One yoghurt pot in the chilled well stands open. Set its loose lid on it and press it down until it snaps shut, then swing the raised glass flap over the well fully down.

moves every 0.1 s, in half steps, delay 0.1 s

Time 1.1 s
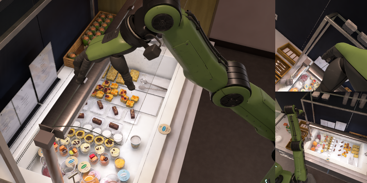C547 R490621370500600500401500517096t515488623i521606624m504606625r487607622e562626376

hold
Rm500498500
Ri498500500m500481499r500489501
Ri496500500m500456485r500458494
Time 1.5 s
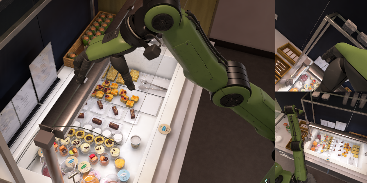C547 R490621370500600500401500517096t515488623i521606624m504601625r487605622e563626376

Ri495500500m502444462r502436467
Rm502458456r503448447
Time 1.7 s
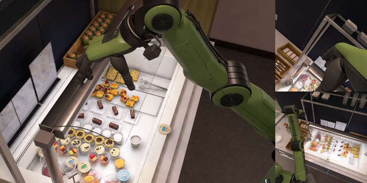C547 R490621370500600500401500517081t515488623i517606624m504562610r488564614e563626376

Ri498500500m502481468r502476456
Rr501496478
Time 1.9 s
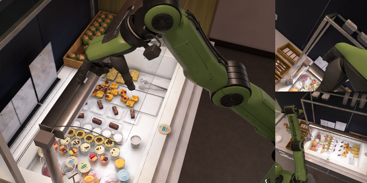C547 R490621370500600500401500517071t515488623i516604624m506544582r490540575e563626376

Rm500499494r500499493
Rt500501500i500499500m500500495r500501495
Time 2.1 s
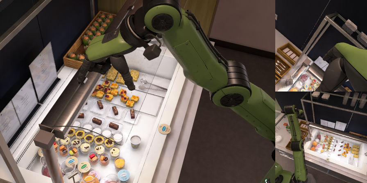C547 R490621370500600500401500517071t515488623i516605624m506543578r490539570e563626376

R495500507500500503500t500509501i499491501r500501496
R488498520498498507500t500513501i500488501
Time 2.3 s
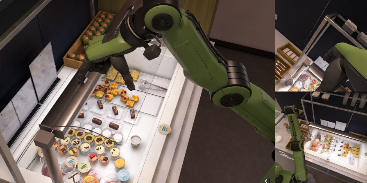C547 R490621370499600500401499517067t515490624i515602625m506543575r490540567e562626376

R483500536496498514500t500514500i500485496
R478502548494500521500t500512494i500489494
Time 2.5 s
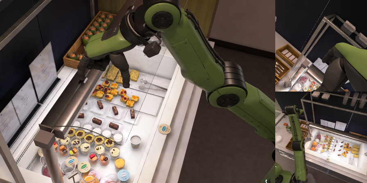C547 R488620373494600499401495516052t515500624i515592624m506543574r490540566e558631379

R477506556495500525500t500507495i500493493
R483508557496502529500t500506498i500497501
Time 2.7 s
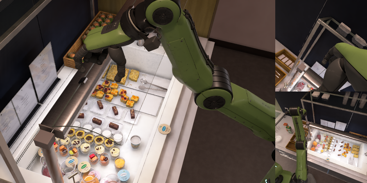C547 R485621379485599496402486516042t515507620i515585619m506543574r490540566e553639383

R490510553498502531500t501512501i501488498m500500498r500500498
R494512552499504533500t500500498i499500499m501500500r500500501
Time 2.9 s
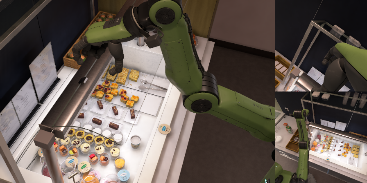C547 R483622385474596496405475518037t515510621i515582621m506543574r490540566e548648387

R497514552500506534500t498498496m500500501r500500501
R500518552501506536500t498495496i499507499r500500501
